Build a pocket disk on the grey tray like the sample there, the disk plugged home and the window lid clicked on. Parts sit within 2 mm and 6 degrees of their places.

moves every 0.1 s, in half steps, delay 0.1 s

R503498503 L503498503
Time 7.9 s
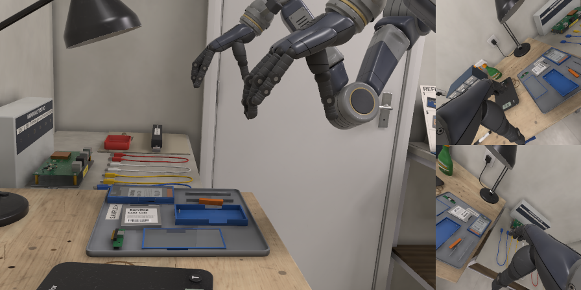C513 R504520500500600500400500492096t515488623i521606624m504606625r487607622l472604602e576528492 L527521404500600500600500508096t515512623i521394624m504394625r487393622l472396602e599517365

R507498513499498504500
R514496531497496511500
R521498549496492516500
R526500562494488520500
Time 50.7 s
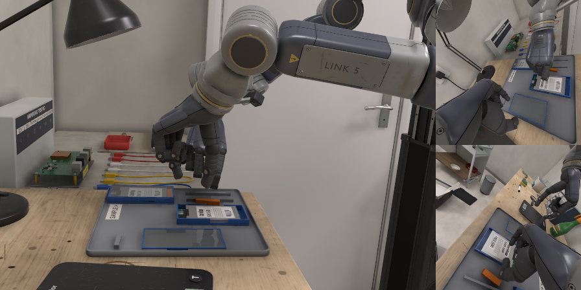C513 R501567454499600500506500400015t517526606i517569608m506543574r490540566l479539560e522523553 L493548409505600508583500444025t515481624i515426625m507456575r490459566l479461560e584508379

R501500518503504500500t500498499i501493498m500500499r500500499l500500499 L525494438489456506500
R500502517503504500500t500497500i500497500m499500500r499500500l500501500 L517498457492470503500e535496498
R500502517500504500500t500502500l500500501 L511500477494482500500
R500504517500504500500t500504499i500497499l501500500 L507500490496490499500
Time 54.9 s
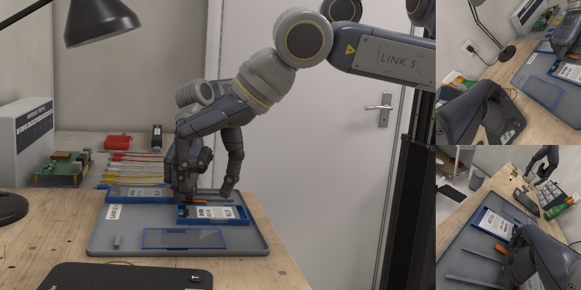C513 R490578463500600494494494400007t518531606i518563607m506543574r490540566l478539559e529529559 L498547395501600500596499473025t515481624i515426625m507456575r490459566l479461560e599509378

R503504503
hold
hold
Rt500504500i500496501
Rt500505500
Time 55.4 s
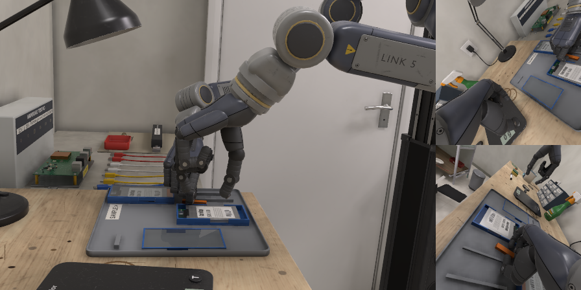C513 R490579463499600494494494400007t518531606i518563607m506543574r490540566l478539559e529529559 L498547395501600500596499473025t515481624i515426625m507456575r490459566l479461560e599509378

Ri500495500
Ri501494500
hold
Rt500501500i501495500
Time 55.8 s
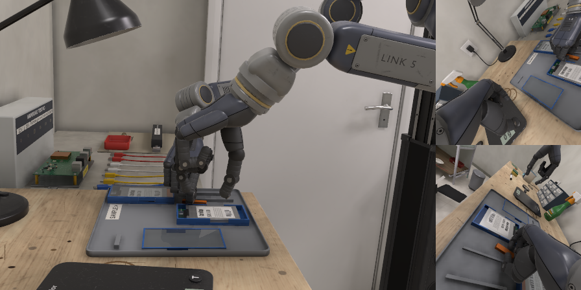C513 R490579463499600494494494400000t518536607i518559608m506543574r490540566l478539559e529529559 L498547395501600500596499473025t515481624i515426625m507456575r490459566l479461560e599509378

Rt500499499i500498498
Rt500502497i500497497m500500497r500500498l501500498
Rt501504496i501496496r500500497
Rt501505497i501497498m500500497l501501497
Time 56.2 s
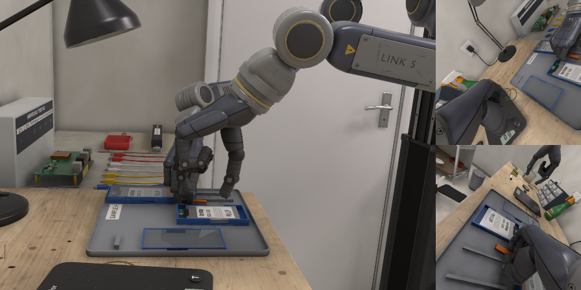C513 R490579463500600494494494400001t517534607i519556608m506543574r490540566l478539559e529529559 L498547395501600500596499473025t515481624i515426625m507456575r490459566l479461560e599509378

Rt501506498i501495498m500500497r500500497
Rm500500497r500500497l501500498
Rm500500497r500500497l500500498
Rt500506497m500500497r500500497l500500498
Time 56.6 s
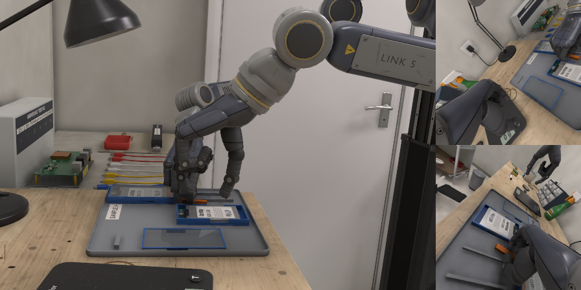C513 R490579463500600494494494400001t518535606i519556608m507544570r490540562l479540556e529529559 L498547395501600500596499473025t515481624i515426625m507456575r490459566l479461560e599509378

R501496501
R501490501m500500497r500501497l500501498
R501484501
R501480504m500500497l500501498
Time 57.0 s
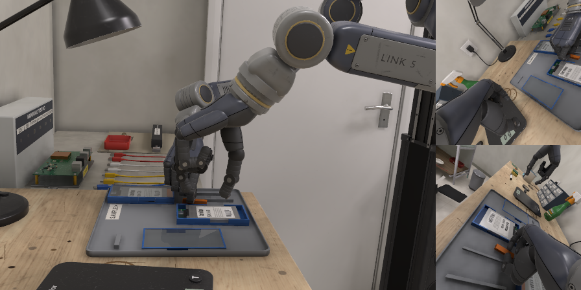C513 R491578463500600494494494400000t518535606i519556608m507544566r490540559l479540554e529529559 L498547395501600500596499473025t515481624i515426625m507456575r490459566l479461560e599509378

R501478504
R501478501t501506497m500501498r499501499l500501498
R506482500500508500500
R511488497500516500500
